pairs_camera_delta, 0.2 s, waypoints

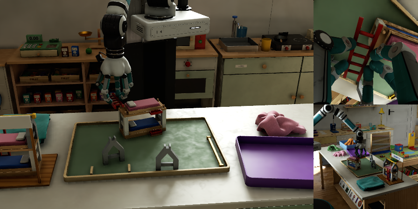R -141 -29 1280, -1 90 43, 98 9 -18, 30, tips 0 -37 145, 19 -1 143, 8 12 141, -7 17 143, -35 -14 145. Base. Camera 703, 0 -90 -43

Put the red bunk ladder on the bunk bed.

position x=+49 y=-14 z=+29 rotation rx=+0.5 ry=-8.0 rz=-4.1 grip=-15 thumb thumb_x=+0 thumb_y=+4 thumb_z=-1 index index_x=-4 index_y=-4 index_z=-1 middle middle_x=+0 middle_y=+0 middle_z=+0 ring ring_x=-2 ring_y=-6 ring_z=-2 little little_x=+8 little_y=+6 little_z=-3
